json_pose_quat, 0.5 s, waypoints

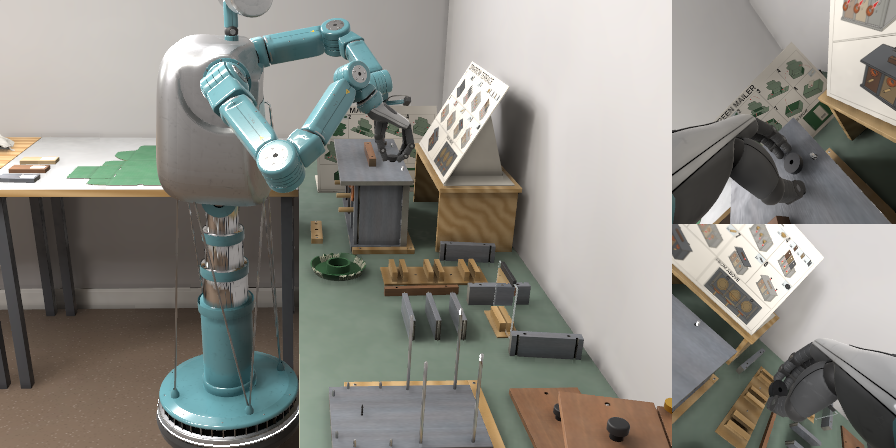R 460 -311 302, 1 0 -100, 100 -1 1, 19, tips 15 29 124, 23 63 125, 6 63 125. L 476 131 223, 2 0 -100, -4 -100 0, 44, tips 15 -17 124, 24 -76 125, 6 -77 126. Base. Camera 238 -2033 788, 5 93 -36, 100 -4 2
{"right": {"position": [0.460, -0.311, 0.302], "rotation": [0.004, 0.709, 0.705, 0.003], "gripper": 0.019, "thumb": [0.015, 0.029, 0.124], "index": [0.023, 0.063, 0.125], "middle": [0.006, 0.063, 0.125]}, "left": {"position": [0.476, 0.131, 0.223], "rotation": [0.001, 1.000, -0.022, 0.012], "gripper": 0.044, "thumb": [0.015, -0.017, 0.124], "index": [0.024, -0.076, 0.125], "middle": [0.006, -0.077, 0.126]}, "base": [0.000, 0.000, 0.000]}

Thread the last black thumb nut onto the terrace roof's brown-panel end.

{"right": {"gripper": 0.004, "thumb": [0.016, 0.054, 0.116], "index": [0.022, 0.050, 0.121], "middle": [0.005, 0.050, 0.120]}, "left": {"position": [0.478, 0.131, 0.222], "rotation": [0.001, 1.000, -0.007, 0.000], "thumb": [0.016, -0.017, 0.124], "middle": [0.006, -0.078, 0.126]}}
